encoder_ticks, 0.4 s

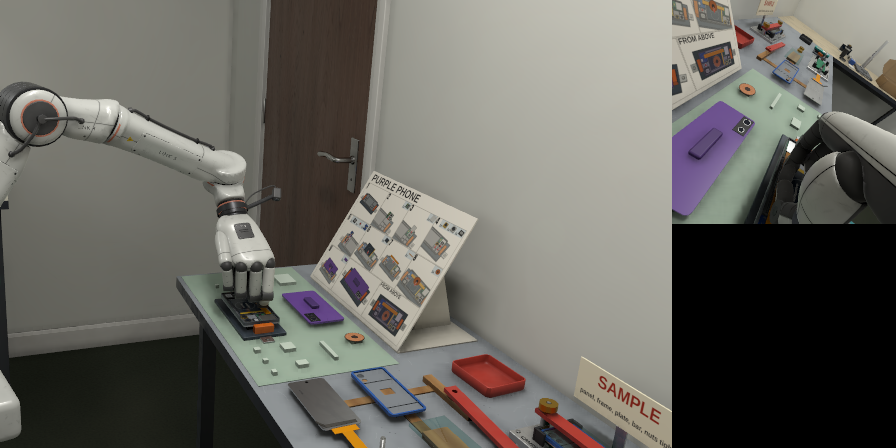R joints -1 26 88 -64 90 92, 649 -121 804, 7 -1 -100, -22 -97 -1, 0, tips 24 57 152, 28 71 153, 9 64 89, -14 61 79, -31 59 72. Torso joints 308. Base. Camera -102 -1286 1395, 61 75 -28, 79 -61 8
2032,2348,3053,1318,3072,3098,0,24,57,152,28,71,153,9,64,89,-14,61,79,-31,59,72,308,0,0,2048

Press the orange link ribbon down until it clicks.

2033,2372,3059,1319,3067,3109,0,29,85,137,33,48,138,9,63,89,-14,62,79,-30,59,73,306,0,0,2048
